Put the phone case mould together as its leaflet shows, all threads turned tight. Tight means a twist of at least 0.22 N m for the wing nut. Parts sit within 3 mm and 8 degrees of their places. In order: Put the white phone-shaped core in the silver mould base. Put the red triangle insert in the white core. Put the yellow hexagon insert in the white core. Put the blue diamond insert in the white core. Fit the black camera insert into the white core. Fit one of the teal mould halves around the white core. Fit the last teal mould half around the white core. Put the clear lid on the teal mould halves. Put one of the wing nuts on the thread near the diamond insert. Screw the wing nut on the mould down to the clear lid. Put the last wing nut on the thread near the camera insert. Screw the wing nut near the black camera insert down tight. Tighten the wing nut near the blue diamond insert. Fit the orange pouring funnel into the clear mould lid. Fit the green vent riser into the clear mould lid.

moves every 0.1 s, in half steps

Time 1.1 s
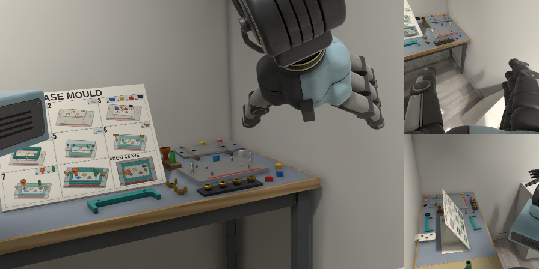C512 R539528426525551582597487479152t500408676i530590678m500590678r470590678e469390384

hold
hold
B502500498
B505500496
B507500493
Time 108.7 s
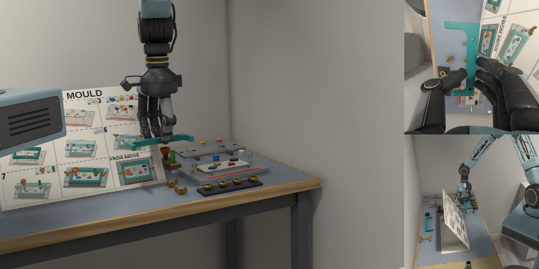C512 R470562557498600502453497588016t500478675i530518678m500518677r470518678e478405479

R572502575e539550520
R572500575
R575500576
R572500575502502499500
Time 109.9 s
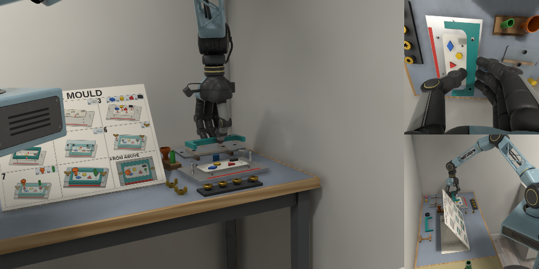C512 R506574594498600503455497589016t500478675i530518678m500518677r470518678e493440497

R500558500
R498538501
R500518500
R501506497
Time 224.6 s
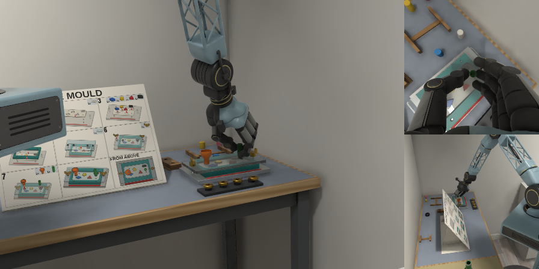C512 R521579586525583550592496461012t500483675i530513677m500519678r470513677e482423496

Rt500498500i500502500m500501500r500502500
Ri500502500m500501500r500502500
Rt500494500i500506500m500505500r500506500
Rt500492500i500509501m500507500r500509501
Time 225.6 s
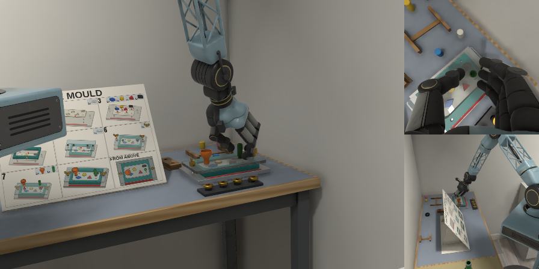C512 R521580586525583550592496461029t500473676i530525678m500525678r470525678e482423496

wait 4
R500494500
R500484500r500502501
R500472500r500500501
R500466500r500499500
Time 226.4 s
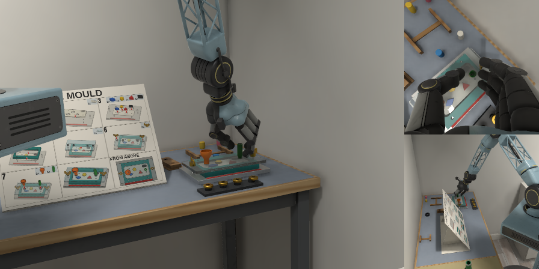C512 R521577586525583550592496461029t500473676i530525678m500525678r470527679e481421495

R500468500r500498499
R500478500498500501500t500501500i500498500m500498500r500496499
R501488502492500503500t500504500i500495500m500495500r500494499
R501494502483500506500m500495500r500495500
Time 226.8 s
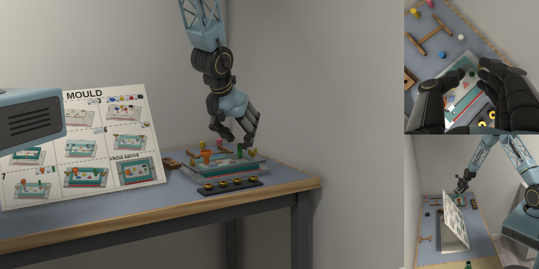C512 R521572586524584549592496461026t500474675i530523678m500523678r470523678e478417494

R502498503474500512500t500504500i500495500m500495500r500495500
R504496507466502514500t500504500i500495500m500495500r500495500e436508563
R506496506460502516500t500504500i500495500m500495500r500495500
R504496507458502515500t500504500i500495500m500495500r500495500
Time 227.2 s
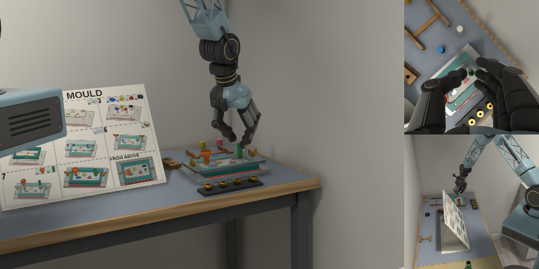C512 R522572587516594530592496462015t500479675i530517678m500517678r470517678e467419505

R504498507458502515500t500504500i500495500m500495500r500495500
R504498507460500516500t500504500i500495500m500495500r500495500
R503500505467500512500t500504500i500495500m500495500r500495500
R504500502477500508500t500504500i500495500m500495500r500495500
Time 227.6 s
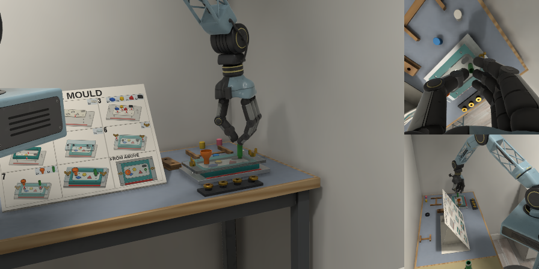C512 R522572587507600507593496463006t500482675i530512678m500512678r470512678e462428516

R501500502486500504500t500504501i500496500m500495500r500495500
Rt500504501i500497500
R500500500t500504500
Rt500501500
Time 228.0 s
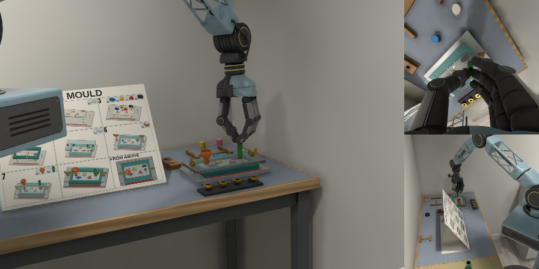C512 R522572587504600498593495463000t500487676i530507678m500508679r470507678e462431518

Rt500504498i500498499m500497499r500498499
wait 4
R499504498
R499510498
R499514498
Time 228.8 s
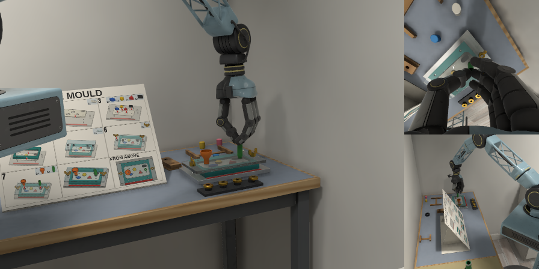C512 R522573587504600498593495463000t500488676i530505677m500508679r470505677e462432518

R500516500
R499518498
R497522499
R497524499
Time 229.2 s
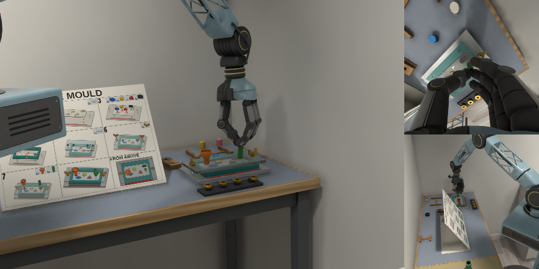C512 R523575587505600498593495463000t500488675i530505677m500508678r470505677e462433519

R496524500
R496526500t500502499m500498500
R496530500t500505498i500498499m500496499r500498499
R496532500t500507497i500497499m500495499r500497499
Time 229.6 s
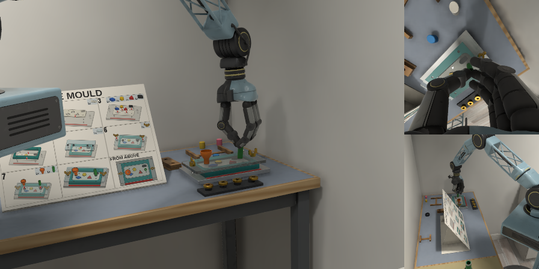C512 R523575587505600498593495463000t500488675i530505677m500508677r470505677e462433519

R496534500
hold
hold
hold
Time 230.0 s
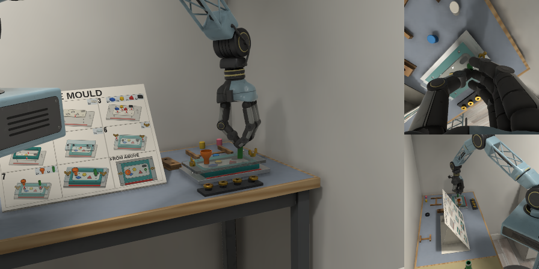C512 R523575587505600498593495463000t500489675i530503676m500507676r470502676e462434519

R496522500t500513495i500496499m500492499r500497499
R496512500t500522489i500492496m500487497r500492496
R497502499t500526486i500490495m500484495r500490495
R497492499t500523487i500493496m500484495r500493496
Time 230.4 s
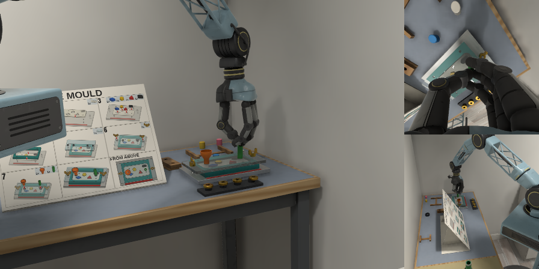C512 R522575587504600498593495463000t500493674i530494672m500510678r470494672e462433519

R499488498t500506495i500511503m500497499r500511503
R499484498t500474503i500541508m500518502r500541508
R497478495503502498500t500456503i500558506m500536501r500558506
R493472493508504495500t500458504m500542500
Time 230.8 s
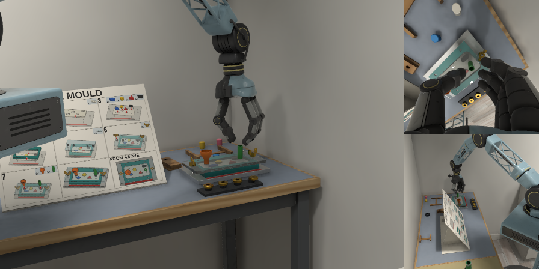C512 R522571586505600499592495462043t500467677i530537680m500533680r470538680e461430518

R484466486516506492500t500467500i500526499r500526499
R478462481521508489500i500511498m500515498r500511498
R475462476526510485500i500505499r500505499
R472464475529510486500
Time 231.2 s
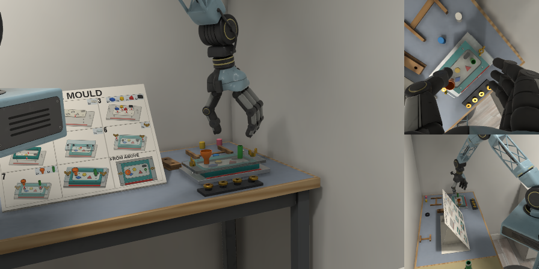C512 R518564583514598515589494456088t500444676i530555678m500555678r470555678e456417511

R471466473531512485500
R473470472531512485500
R471470473532510487500
R471472473530510488500
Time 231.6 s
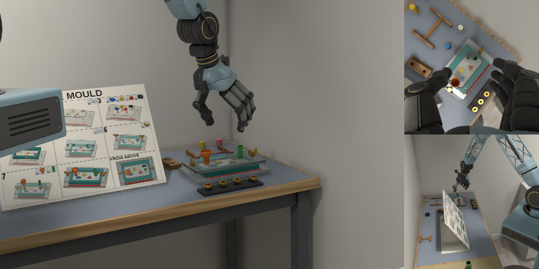C512 R512557578525591534585496448089t500443676i530555678m500555678r470555678e452404500

R477474475528510489500
R477480479525508491500
R486486485517504494500
R492492491512502497500
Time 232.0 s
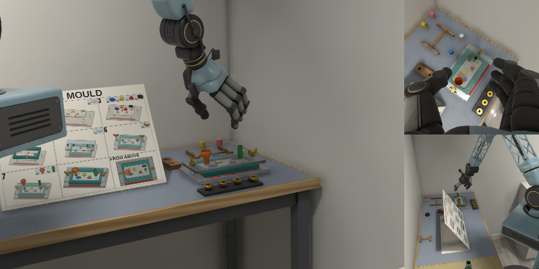C512 R509553575532583545583499444089t500443676i530555678m500555678r470555678e454398491

R495496496
R497500499
hold
hold
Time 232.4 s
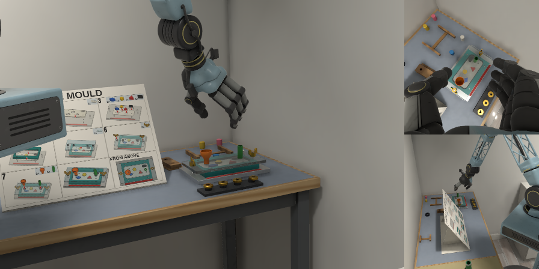C512 R508553575532582547582500443089t500443676i530555678m500555678r470555678e456397489

hold
hold
hold
hold
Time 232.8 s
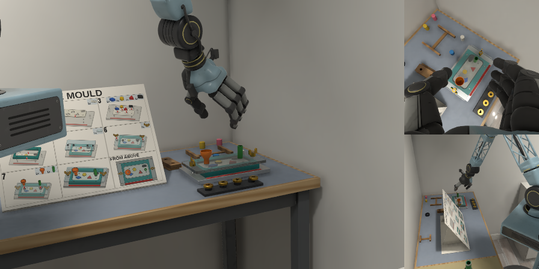C512 R508553574532582547582500443089t500443676i530555678m500555678r470555678e456397489

hold
hold
hold
hold
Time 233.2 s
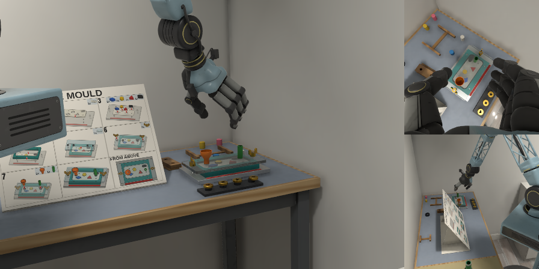C512 R508553574532582547582500443089t500443676i530555678m500555678r470555678e456397489

done
